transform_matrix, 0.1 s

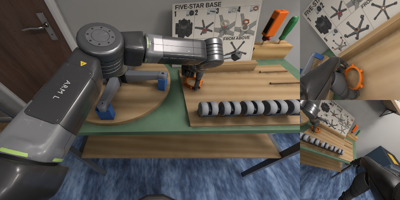R 328 -362 254, 0 0 -100, 100 0 0, 96, tips 15 -12 123, 21 106 124, 4 106 125, -13 107 122, -28 104 102. L 655 40 27, 0 0 -100, -89 -45 1, 47, tips 15 -3 125, 15 -87 122, 6 -44 68, -10 -40 60, -21 -39 54. Base. Head 22 39. Camera 162 30 430, 60 29 -74, 36 -93 -7
right matrix: 0.001 1.000 0.004 0.328 1.000 -0.001 0.001 -0.362 0.001 0.004 -1.000 0.254; gripper: 0.096; thumb: 0.015 -0.012 0.123; index: 0.021 0.106 0.124; middle: 0.004 0.106 0.125; ring: -0.013 0.107 0.122; little: -0.028 0.104 0.102
left matrix: 0.451 -0.892 -0.005 0.655 -0.892 -0.451 -0.002 0.040 -0.001 0.005 -1.000 0.027; gripper: 0.047; thumb: 0.015 -0.003 0.125; index: 0.015 -0.087 0.122; middle: 0.006 -0.044 0.068; ring: -0.010 -0.040 0.060; little: -0.021 -0.039 0.054
base: 0.000 0.000 0.000
head: 0.380 0.676

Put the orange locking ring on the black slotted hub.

right matrix: 0.001 1.000 0.005 0.328 1.000 -0.001 -0.001 -0.362 -0.001 0.005 -1.000 0.254
left matrix: 0.451 -0.892 -0.004 0.655 -0.892 -0.451 -0.002 0.040 0.000 0.005 -1.000 0.030; gripper: 0.033; thumb: 0.016 -0.026 0.123; index: 0.017 -0.066 0.118; middle: 0.006 -0.044 0.065; ring: -0.010 -0.040 0.059; little: -0.020 -0.039 0.053
